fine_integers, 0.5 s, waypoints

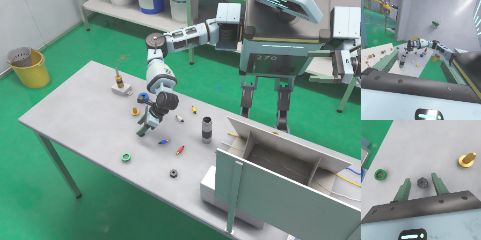R 511 -590 49, 12 -65 -75, -98 -18 0, 54. L 430 70 381, -1 -100 -7, -99 0 14, 110. Camera 1354 -200 1073, -66 -16 -74, -17 98 -6
51140,-59013,4871,19871,-16510,7442,5379,43040,6973,38140,13178,-11602,10675,11000

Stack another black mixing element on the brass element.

51135,-59062,2150,19808,-16574,7441,5379,43033,6981,38146,13177,-11601,10677,11000
